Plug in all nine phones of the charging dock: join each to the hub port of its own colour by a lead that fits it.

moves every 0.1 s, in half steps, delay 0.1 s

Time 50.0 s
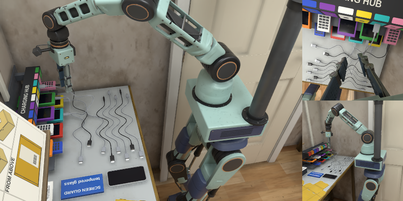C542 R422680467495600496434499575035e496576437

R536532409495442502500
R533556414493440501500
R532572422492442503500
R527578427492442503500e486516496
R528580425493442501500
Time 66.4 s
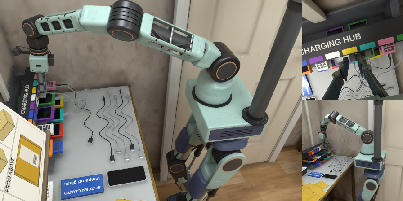C542 R398685466486599498479499598025e485592436

R520464496500490500522
R552472482500472500500
R588492468499454497500e555430477
R607504459501442498500e563426479
R607510459500438500500e562432489
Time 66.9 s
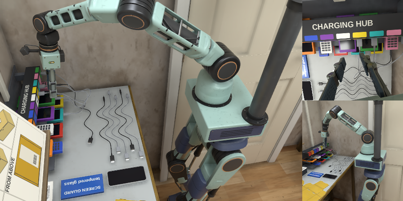C542 R412680462487599494454499589047e493581433

R596530463501438498500
R587554470501438498500
R575580471499436497500
R564594477499436497500
R556596480501440498500
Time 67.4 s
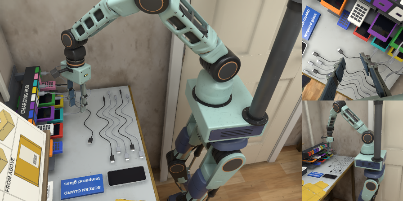C542 R436694453492599488413499549047e504569434

R553590481500446500500
R543568484500458500500e477520511
R527546488500470500500e483516503
R514524493500484500500
R505508498
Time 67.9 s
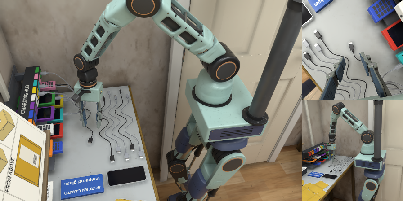C542 R447713449498599487401499510047e498574438

hold
hold
R495514491501500498477
R491530481
R488546470500498500500
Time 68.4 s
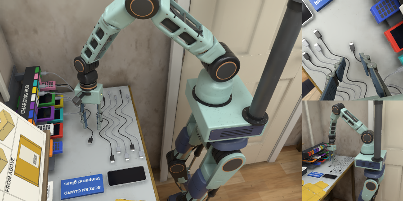C542 R447715448499599487401500510042e497575438

R488552468
R492546479
R497534492500500500497
R500520500
R500510500499500502479
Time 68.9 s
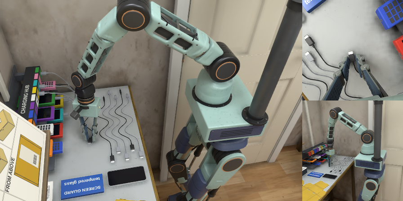C542 R445726443499599487400500509021e491583436

hold
hold
hold
hold
hold
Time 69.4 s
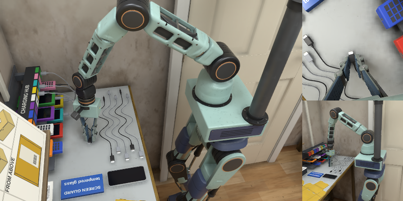C542 R444727443498599487400500509016e490584437

R500478500500502500500
R496452503500506500500
R485426517500518500500e531464486
R472410531500532500500
R464398539498542499500
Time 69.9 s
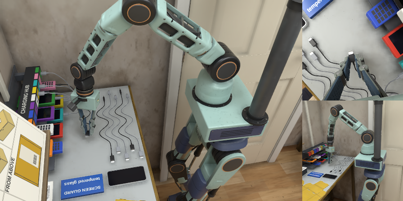C542 R442715445496599487402499519016e495578435

R461394541499546497500
R459392545501548498500
R458400547501548498500e521482492
R446414559500552500500e502500496
R433440568500552500500
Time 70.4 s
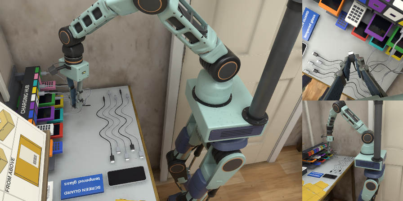C542 R431687457492599489419500559016e503570434

R423470579500550500500
R417490587500550500500
R414500590501550503500
R418502586501546503500
R423506579501544503500
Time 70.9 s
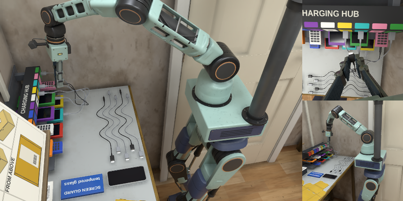C542 R410680478488599494455500589016e492581441

R433514568501540503500
R448520540501526503500
R464522512501512503500
R480514500501504503500
hold
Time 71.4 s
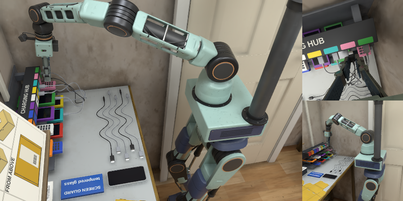C542 R395684489487599498478500598016e481598451

R500500500
hold
hold
hold
R498500499
R495500497
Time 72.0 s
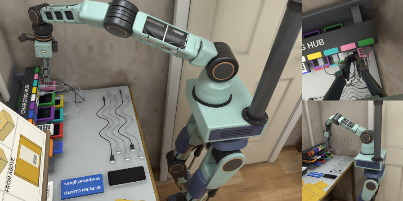C542 R395685489486599498478499598016e481598451

R493502497
R490502498
R490500498
R486502498499500502500
R484502497
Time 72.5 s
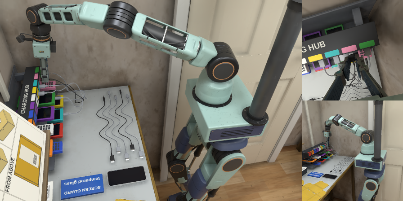C542 R393685489487599498478499598016e480600452

R480502495
R477502494500500504500
R475502493
R472502494
hold
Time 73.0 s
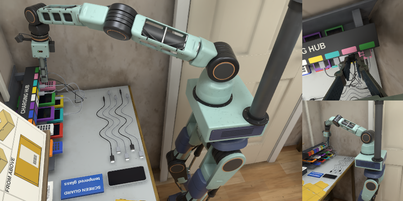C542 R393685489488599498479500598016e479603454

R477502494
hold
hold
R488502497
R496502498499500502500e501496489
R501502498
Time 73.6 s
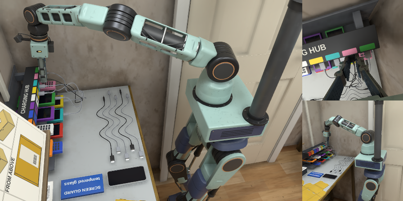C542 R392685489486599497479500598016e479603453

R503502499500500500510
R503502499500498500509
hold
hold
R502496501
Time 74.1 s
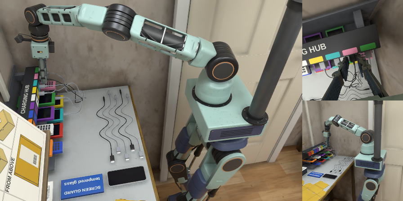C542 R392685488487599497478500598025e479602452

R506480501500502500500
R516466503500508500500
R547474509501524498500
R576492513500542496503
R596502516500554496500
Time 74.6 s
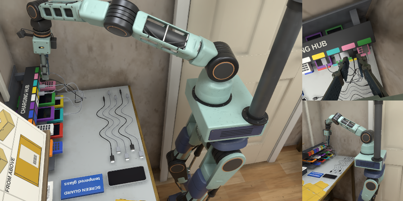C542 R397680490487599499486500599025e482596449

R602506517501558494500e533454449
R604512518499558493500e528466454
R602518519499558493500
R601524520499558493500
R600526518497558492500
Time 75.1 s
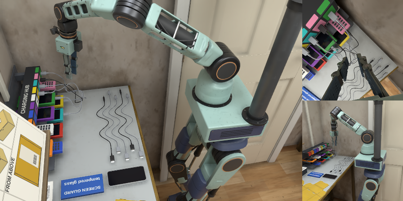C542 R424682495491600503537500593028e491583437

R594532517496558494500e508494482
R585540517496558494500e500506485
R563558512496558494500e484524492
R540576508495558496500e470540497
R520586505497554496500
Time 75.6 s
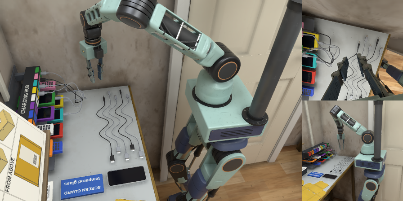C542 R447693499497600503581500559028e492582434

R508586502497548496500
R502568501496536498500
R502548501498526499500
R502524501500514500500
hold
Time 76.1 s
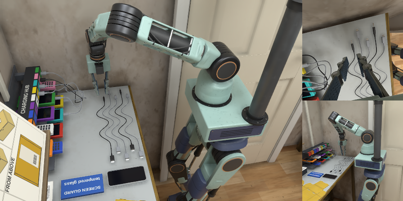C542 R450712500500600501597499523028e484594436

hold
hold
R501514507499500502488
R501532516
R502546525e481536522
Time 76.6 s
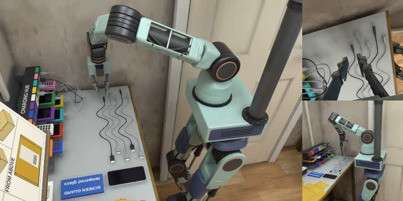C542 R450715501500600500598500521026e483596436

R501550527
R501546516
R501534507500500500497
R500518500
R500508500502498501487
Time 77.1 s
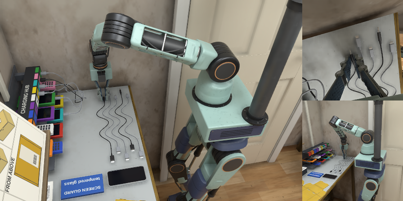C542 R450727506500600500598500521013e479604442

hold
R500500500500500500500
hold
hold
hold
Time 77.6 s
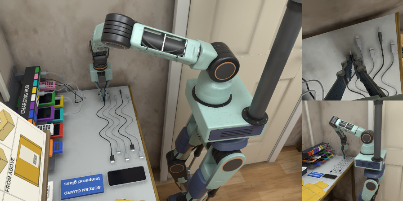C542 R450727506500600501598500522008e479604442

R501480498
R501454494500496500500
R504430473500482500500
R507418448500466500500e538436452
R509410434501456498500
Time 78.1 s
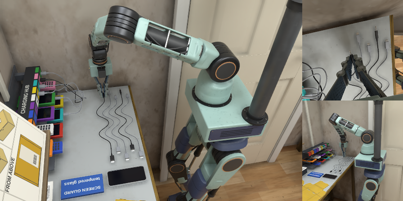C542 R451716502499600501595501530008e482597439

R510408425499452497500
R512410422499448497500
R511420419499448497500
R511452406501446498500e564450453
R512490393500444500500e553468452
